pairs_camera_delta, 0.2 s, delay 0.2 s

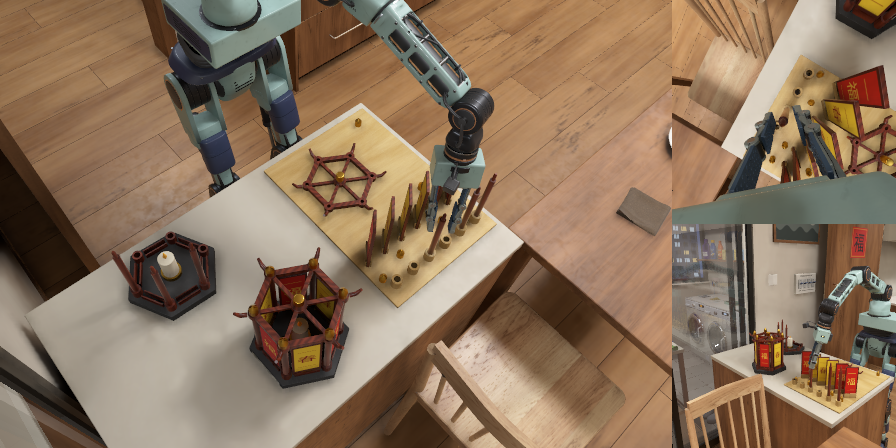R 229 -4 1218, -6 71 70, -100 -8 -1, 34. Base. Camera 1190, 4 -52 -85

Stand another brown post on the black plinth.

position x=-1 y=+1 z=+1 rotation rx=+0.0 ry=+0.1 rz=+0.0 grip=-26 | base forward=+0 left=+0 turn_left=+0.0
